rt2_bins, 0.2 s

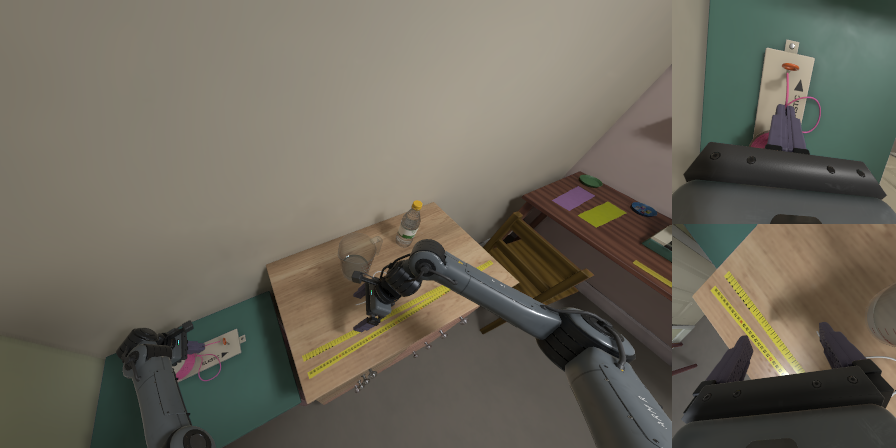R 459 -120 290, 0 46 -89, 97 -22 -11, 94. L 486 433 96, 9 -33 -94, -96 -27 0, 1. Base. Camera 236 -13 978, 64 -11 -76, -16 -99 0

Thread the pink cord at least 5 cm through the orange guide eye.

0 128 128 128 128 128 128 0 128 128 128 128 128 128 255 128 128 128
